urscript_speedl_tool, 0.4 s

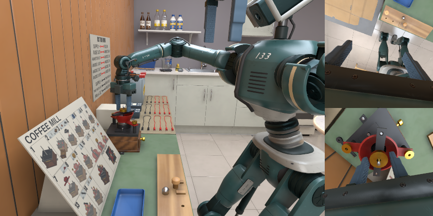R -172 278 988, 0 100 0, 91 0 -41, 45. L 112 -25 451, 0 100 0, -16 0 99, 110. Base. Camera 1224, 1 26 96, 100 -3 0

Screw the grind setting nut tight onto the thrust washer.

speedl(in_tool([-0.001, 0.000, 0.000, 0.00, 0.00, -2.01]), a=5) # right
rq_move(151) # right
speedl(in_tool([0.000, 0.000, 0.000, 0.00, 0.00, 0.00]), a=5) # left
rq_move(0) # left
set_base([0.000, 0.000, 0.000])
